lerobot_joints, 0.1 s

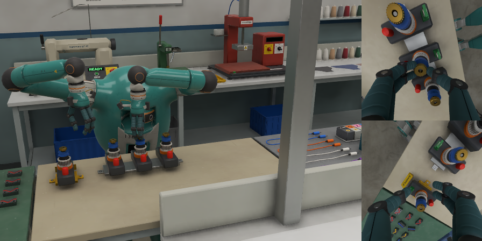R joints 133 92 -77 116 117 -101 16, 420 -272 179, 0 0 -100, 77 64 0, 44, tips 0 -31 145, 12 30 146, -12 30 147. L joints 129 34 -68 90 -76 100 -118, 451 -54 138, 0 -1 -100, -91 42 -1, 18, tips 0 17 145, 12 -18 146, -12 -18 146. Torso joints 368. Base. Camera 1866 -319 688, -90 28 -33, 30 96 -1
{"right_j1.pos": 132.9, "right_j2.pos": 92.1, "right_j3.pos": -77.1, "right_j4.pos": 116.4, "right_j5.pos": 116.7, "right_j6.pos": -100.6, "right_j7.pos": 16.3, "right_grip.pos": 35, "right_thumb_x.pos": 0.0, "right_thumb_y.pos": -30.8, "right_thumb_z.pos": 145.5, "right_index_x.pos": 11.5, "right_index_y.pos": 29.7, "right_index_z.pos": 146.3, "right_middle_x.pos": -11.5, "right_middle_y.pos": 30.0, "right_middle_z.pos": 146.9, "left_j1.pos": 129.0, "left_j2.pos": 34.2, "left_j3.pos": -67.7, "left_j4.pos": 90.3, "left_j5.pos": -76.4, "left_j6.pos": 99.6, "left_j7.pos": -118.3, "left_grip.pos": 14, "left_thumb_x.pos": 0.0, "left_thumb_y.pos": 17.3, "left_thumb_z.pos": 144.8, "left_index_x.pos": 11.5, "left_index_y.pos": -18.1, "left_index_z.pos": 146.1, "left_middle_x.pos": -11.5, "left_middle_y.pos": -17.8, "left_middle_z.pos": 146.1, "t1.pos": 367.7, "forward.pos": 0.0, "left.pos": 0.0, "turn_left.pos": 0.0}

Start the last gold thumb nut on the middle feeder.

{"right_j1.pos": 133.5, "right_j2.pos": 92.0, "right_j3.pos": -76.8, "right_j4.pos": 116.2, "right_j5.pos": 117.1, "right_j6.pos": -101.2, "right_j7.pos": 16.5, "right_grip.pos": 35, "right_thumb_x.pos": 0.0, "right_thumb_y.pos": -30.7, "right_thumb_z.pos": 145.4, "right_index_x.pos": 11.5, "right_index_y.pos": 30.1, "right_index_z.pos": 146.4, "right_middle_x.pos": -11.5, "right_middle_y.pos": 30.5, "right_middle_z.pos": 146.9, "left_j1.pos": 129.2, "left_j2.pos": 34.2, "left_j3.pos": -67.1, "left_j4.pos": 90.1, "left_j5.pos": -76.3, "left_j6.pos": 100.7, "left_j7.pos": -144.0, "left_grip.pos": 3, "left_thumb_x.pos": 0.0, "left_thumb_y.pos": 5.8, "left_thumb_z.pos": 140.3, "left_index_x.pos": 11.5, "left_index_y.pos": -8.7, "left_index_z.pos": 143.4, "left_middle_x.pos": -11.5, "left_middle_y.pos": -8.1, "left_middle_z.pos": 143.1, "t1.pos": 364.8, "forward.pos": 0.0, "left.pos": -0.1, "turn_left.pos": 0.0}
